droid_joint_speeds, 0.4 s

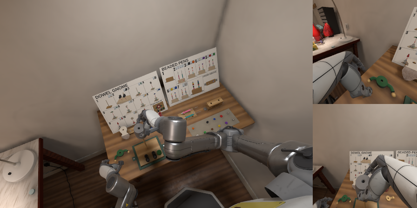R joints 27 17 -48 130 -2 -96 95, 553 -4 338, 22 55 -81, 93 -37 0, 32, tips 12 13 134, 17 75 135, 7 48 69, -11 46 61. L joints 10 33 -49 98 -19 -61 124, 589 207 68, 39 -36 -85, -68 -73 0, 37, tips 13 -14 134, 16 -88 136, 7 -47 80, -11 -43 71. Torso joints 893. Camera 239 44 983, 48 -24 -84, -56 -82 -9

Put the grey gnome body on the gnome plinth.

[-0.09, -0.01, -0.06, -0.12, -0.09, 0.18, 0.01, 0.83, 0.000, 0.000, 0.000, 0.000, 0.000, 0.000, 0.000, 0.000, 0.000, 0.000, 0.000, 0.000, 0.00, 0.00, 0.00, 0.00, 0.00, 0.01, 0.00, 0.64, 0.000, 0.000, 0.000, 0.000, 0.000, 0.000, 0.000, 0.000, 0.000, 0.000, 0.000, 0.000, 0.000]
